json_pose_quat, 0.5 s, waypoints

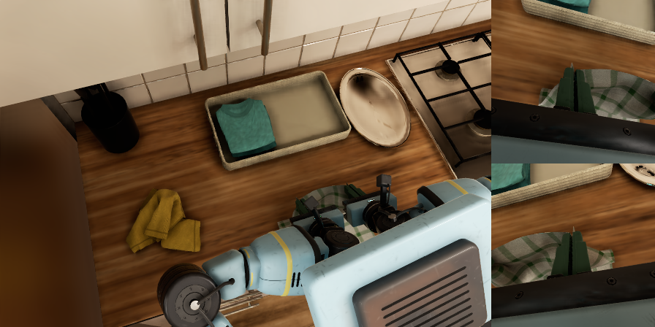R 505 -80 1042, 74 -1 -67, -1 -100 0, 2. L 504 52 1042, 74 1 -67, 1 -100 -1, 2. Base. Camera 253 279 1944, 40 -13 -91, -29 -96 1
{"right": {"position": [0.505, -0.080, 1.042], "rotation": [0.003, 0.915, -0.003, 0.404], "gripper": 0.002}, "left": {"position": [0.504, 0.052, 1.042], "rotation": [0.004, -0.913, -0.002, -0.408], "gripper": 0.002}, "base": [0.000, 0.000, 0.000]}

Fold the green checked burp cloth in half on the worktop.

{"right": {"position": [0.533, -0.080, 1.043], "rotation": [0.002, 0.911, -0.003, 0.412], "gripper": 0.001}, "left": {"position": [0.531, 0.051, 1.043], "rotation": [0.002, -0.911, -0.003, -0.412], "gripper": 0.000}}
